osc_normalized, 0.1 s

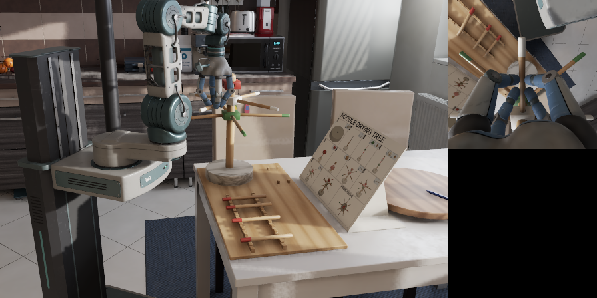R 252 295 1068, 0 -1 -100, -55 84 -1, 20, tips 0 -20 157, 19 0 157, 0 20 157, -19 0 157. Base. Camera 816 -1087 1439, -34 88 -34, 93 36 1

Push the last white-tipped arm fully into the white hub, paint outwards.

[0.000, 0.000, 0.000, 0.000, 0.000, 0.000, 0.66, 0.000, -0.006, 0.001, 0.000, 0.000, 0.000, 0.000, 0.000, 0.000, -0.010, 0.000, -0.005, 0.000, 0.000, 0.000]
